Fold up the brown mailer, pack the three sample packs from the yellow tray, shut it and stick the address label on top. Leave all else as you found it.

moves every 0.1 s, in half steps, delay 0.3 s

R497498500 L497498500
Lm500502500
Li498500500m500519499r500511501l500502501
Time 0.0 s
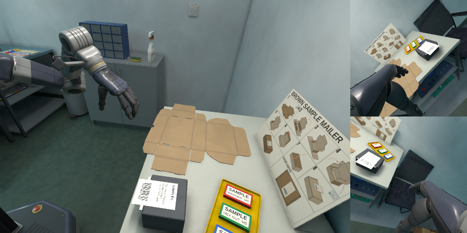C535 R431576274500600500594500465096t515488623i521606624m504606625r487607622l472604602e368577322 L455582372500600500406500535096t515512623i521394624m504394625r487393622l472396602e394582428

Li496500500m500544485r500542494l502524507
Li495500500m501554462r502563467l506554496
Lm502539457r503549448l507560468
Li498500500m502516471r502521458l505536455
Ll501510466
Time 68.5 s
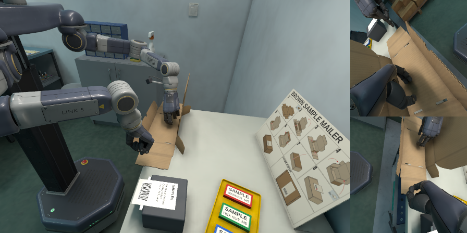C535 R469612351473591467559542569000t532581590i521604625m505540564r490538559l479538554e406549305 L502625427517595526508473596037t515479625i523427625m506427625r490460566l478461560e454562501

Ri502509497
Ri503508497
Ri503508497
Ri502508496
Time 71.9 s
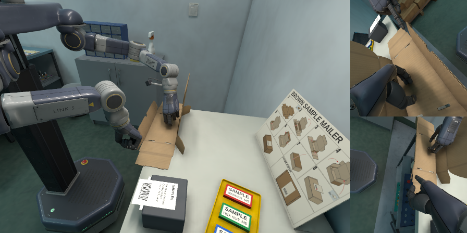C535 R457617357475590466555543571000t531583587i527645595m505540564r490538559l479538554e402550303 L502626425517596522508476597032t515479625i523435624m506429625r490460566l478461560e453564500

R467524538509514492500i504504493 Li504469502
R470522536509512492500i506504493 Li504468501m500494501
R470518520506506495500i506504493 Li504467501
R470516507505498496500i505504493 Li504467501
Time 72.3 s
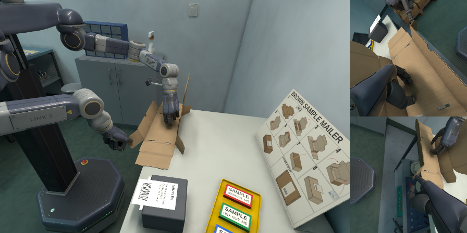C535 R446623363478594475566533568000t531583587i526646594m505540564r490538559l479538554e391555300 L502626425517596522508476597033t515479625i523435624m506428625r490460566l478461560e453564500

R485514526511496491500i502504493 Li504467501
R504512554517498483500i499504493 Li504466501
R517508570520498480500i494503495
R527506572522498479500i492501498e503552516
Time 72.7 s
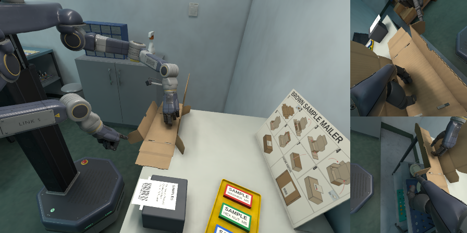C535 R439627368481596482571526566000t531583587i531649590m505540564r490538559l479538554e383560299 L502626426517596522508476597034t515479625i523433624m506427625r490460566l478461560e453564500

R539506561519498479500i497497505 Li504466501m501496502
R547504552517498483500i501496506 Li504465500
R553496541512498487500i503497505 Lm500497502
R554490530506498492500i502496504 Li504465500m500497502
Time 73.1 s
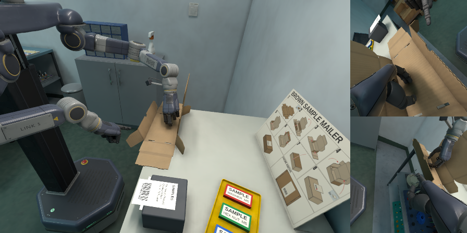C535 R441629382496600496572506569000t531583587i525651587m505540564r490538559l479538554e382571302 L502626426517596522508476597035t515479625i523433624m506426625r490460566l478461560e453564500

R551478514497498505500 Li504465500
R548466498486500514500i500500499 Li504464500m500498502
R547460494478500521500i500503496
R547462494477500525500i500505493
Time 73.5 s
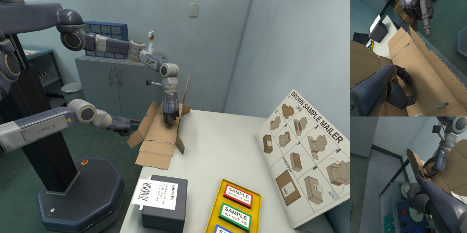C535 R452628392506600505571493570000t531583587i527645595m505540564r490538559l479538554e388578306 L502626426517596522508476597035t515479625i523432623m506426625r490460566l478461560e453564500

R544466497475500526500i499505493e597432533
R540472498472500526500i498505493 Lm500499503
R538478499472502526500i497505493
R540482500472502526500i497505493 Li504463500
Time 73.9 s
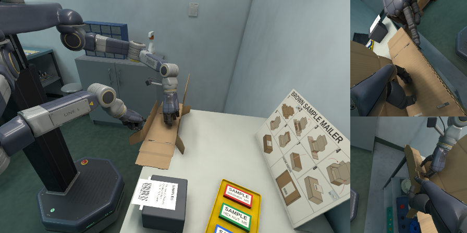C535 R461620390491599491570513570000t531583587i528643598m505540564r490538559l479538554e409567309 L502626426518596522508476597035t515479625i523432623m506426625r490460566l478461560e453564500

R540486500472500526500i496505493
R537492500475500526500i496505493 Lm500499502
R531498500477502522500i497505492 Lm500500502
R526504496479502518500i498505492
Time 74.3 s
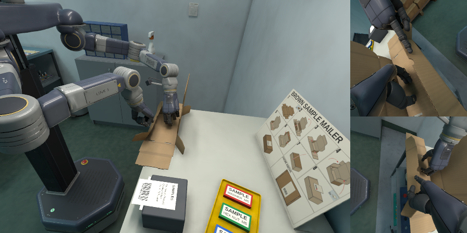C535 R468614390472592471564540565000t531583587i527645596m505540564r490538559l479538554e427555320 L502626426518596522508477597035t515479625i523432624m506426625r490460566l478461560e453564500

R520514493486502512500i499504492
R517522489i499504492
R517530486
R517536486i496505492e505506509
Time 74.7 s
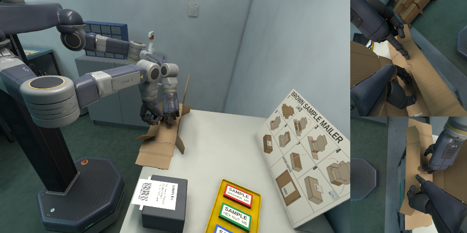C535 R473611390458579457555561557000t531583587i527648591m505540564r490538559l479538554e437551333 L502626426518596522508477597035t515479625i523432624m506427626r490460566l478461560e453564501

Ri491505492 Li505464499
R513528494490504506500i486505492 Lm501500501
R513528497i486502496
Ri486500499 Lm501500500
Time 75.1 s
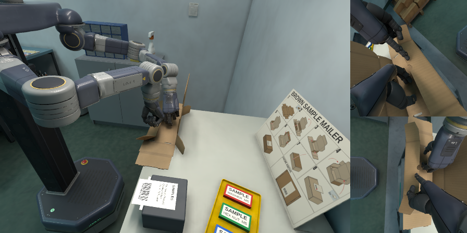C535 R474613388458580457555560558000t531583587i533649590m505540564r490538559l479538554e437552333 L502626426518596522508476597035t515479625i523431624m506427626r490460566l478461560e453564500

Ri486500499
Ri486502497
R511530488i486504493
R511534485i486505491
